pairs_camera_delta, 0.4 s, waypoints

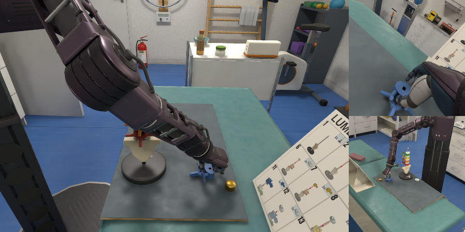R 114 161 671, -6 75 66, 98 -8 18, 25, tips 13 14 104, 13 65 105, 5 37 62, -9 33 55, -18 33 50. Base. Camera 525, 2 -85 -53

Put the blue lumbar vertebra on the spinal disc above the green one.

position x=+0 y=+0 z=+0 grip=-11 thumb thumb_x=+0 thumb_y=+7 thumb_z=+0 index index_x=+0 index_y=-7 index_z=+0 middle middle_x=+0 middle_y=+0 middle_z=-1 ring ring_x=+0 ring_y=+0 ring_z=+0 little little_x=+1 little_y=+0 little_z=-1
